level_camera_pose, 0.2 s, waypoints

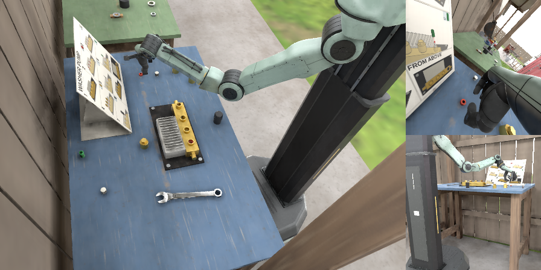R -176 922 1049, -2 100 6, -30 -6 95, 13, tips 22 33 129, 23 79 130, 8 52 90, -13 48 80. Base. Camera 1817, 9 80 60, 99 -11 0
R456730512498600506470494595013t500500500i500500500m500500500r500500500 B500500500

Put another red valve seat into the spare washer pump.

R456731512498600506470494595014t500499499
